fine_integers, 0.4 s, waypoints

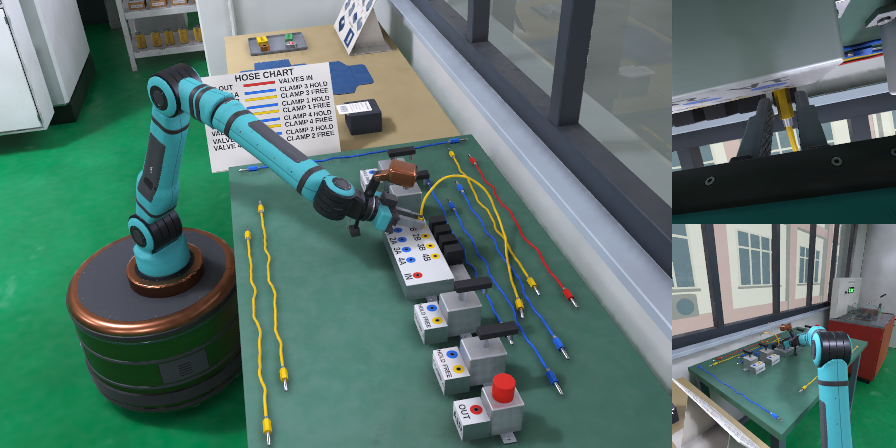R 985 -157 64, 78 44 -44, -49 87 0, 23. Base. Camera 1336 -1521 1001, -32 77 -55, 94 34 -7
98523,-15684,6412,-5209,19755,3274,2269,0,0,0

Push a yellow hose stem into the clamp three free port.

93776,-17839,9095,-5360,19913,3263,2569,0,-2,-1
